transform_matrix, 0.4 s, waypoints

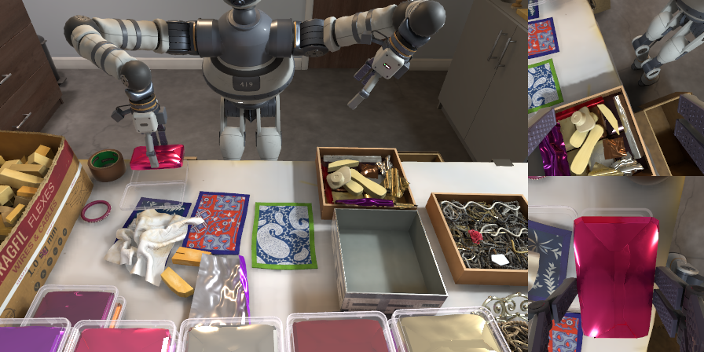R 420 -232 103, 0 1 -100, -100 -8 0, 82. L 378 295 265, -17 -47 -87, -94 34 0, 120. Camera 1201 77 749, -73 -1 -68, -1 100 0
right matrix: 0.084 -0.996 0.001 0.420 -0.996 -0.084 0.009 -0.232 -0.009 -0.002 -1.000 0.103; gripper: 0.082
left matrix: -0.299 -0.939 -0.172 0.378 -0.813 0.345 -0.469 0.295 0.499 -0.001 -0.866 0.265; gripper: 0.120

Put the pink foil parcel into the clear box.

right matrix: 0.086 -0.996 0.001 0.420 -0.996 -0.086 0.000 -0.237 0.000 -0.001 -1.000 0.086; gripper: 0.081
left matrix: -0.299 -0.939 -0.172 0.378 -0.813 0.345 -0.468 0.295 0.499 0.000 -0.867 0.264
